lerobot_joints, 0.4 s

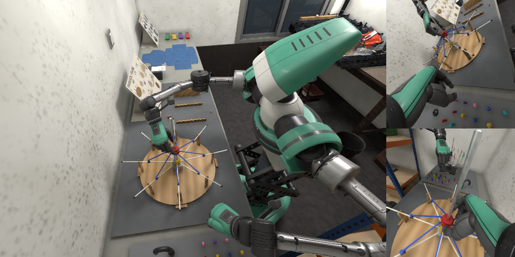R joints 99 21 -78 66 123 -83 -32, 523 17 185, -43 4 -90, 9 100 1, 23, tips 15 20 124, 15 74 125, 7 44 74, -10 40 66, -22 39 59. L joints 77 109 -61 124 125 -62 -46, 384 345 173, 0 0 -100, -56 83 0, 4, tips 15 -33 125, 15 -61 126, 7 -44 74, -10 -40 66, -21 -39 60. Torso joints 172. Base. Camera 494 516 826, -8 -68 -73, -99 14 -2
{"right_j1.pos": 98.7, "right_j2.pos": 21.3, "right_j3.pos": -77.6, "right_j4.pos": 66.2, "right_j5.pos": 123.4, "right_j6.pos": -82.8, "right_j7.pos": -31.7, "right_grip.pos": 24, "right_thumb_x.pos": 15.2, "right_thumb_y.pos": 20.3, "right_thumb_z.pos": 124.1, "right_index_x.pos": 15.4, "right_index_y.pos": 73.6, "right_index_z.pos": 125.3, "right_middle_x.pos": 6.5, "right_middle_y.pos": 43.6, "right_middle_z.pos": 74.4, "right_ring_x.pos": -9.8, "right_ring_y.pos": 40.1, "right_ring_z.pos": 66.3, "right_little_x.pos": -21.5, "right_little_y.pos": 39.0, "right_little_z.pos": 59.4, "left_j1.pos": 76.7, "left_j2.pos": 109.1, "left_j3.pos": -60.5, "left_j4.pos": 123.7, "left_j5.pos": 124.9, "left_j6.pos": -61.5, "left_j7.pos": -45.8, "left_grip.pos": 5, "left_thumb_x.pos": 14.9, "left_thumb_y.pos": -32.9, "left_thumb_z.pos": 124.7, "left_index_x.pos": 15.4, "left_index_y.pos": -60.8, "left_index_z.pos": 125.6, "left_middle_x.pos": 6.7, "left_middle_y.pos": -43.6, "left_middle_z.pos": 74.1, "left_ring_x.pos": -10.0, "left_ring_y.pos": -40.0, "left_ring_z.pos": 66.0, "left_little_x.pos": -21.1, "left_little_y.pos": -39.0, "left_little_z.pos": 59.8, "t1.pos": 172.2, "forward.pos": 0.0, "left.pos": 0.0, "turn_left.pos": 0.0}

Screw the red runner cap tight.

{"right_j1.pos": 100.6, "right_j2.pos": 4.8, "right_j3.pos": -77.0, "right_j4.pos": 41.4, "right_j5.pos": 123.2, "right_j6.pos": -103.8, "right_j7.pos": -56.9, "right_grip.pos": 16, "right_thumb_x.pos": 15.2, "right_thumb_y.pos": 26.8, "right_thumb_z.pos": 123.6, "right_index_x.pos": 15.4, "right_index_y.pos": 67.7, "right_index_z.pos": 124.8, "right_middle_x.pos": 5.5, "right_middle_y.pos": 43.6, "right_middle_z.pos": 74.4, "right_ring_x.pos": -9.9, "right_ring_y.pos": 40.0, "right_ring_z.pos": 65.3, "right_little_x.pos": -21.3, "right_little_y.pos": 39.0, "right_little_z.pos": 59.5, "left_j1.pos": 76.7, "left_j2.pos": 109.1, "left_j3.pos": -60.5, "left_j4.pos": 123.8, "left_j5.pos": 124.9, "left_j6.pos": -61.5, "left_j7.pos": -45.6, "left_grip.pos": 4, "left_thumb_x.pos": 14.8, "left_thumb_y.pos": -33.0, "left_thumb_z.pos": 124.7, "left_index_x.pos": 15.2, "left_index_y.pos": -60.7, "left_index_z.pos": 125.5, "left_middle_x.pos": 6.6, "left_middle_y.pos": -43.6, "left_middle_z.pos": 73.4, "left_ring_x.pos": -10.1, "left_ring_y.pos": -39.9, "left_ring_z.pos": 66.0, "left_little_x.pos": -21.1, "left_little_y.pos": -39.1, "left_little_z.pos": 59.4, "t1.pos": 172.3, "forward.pos": -0.1, "left.pos": 0.1, "turn_left.pos": 0.0}
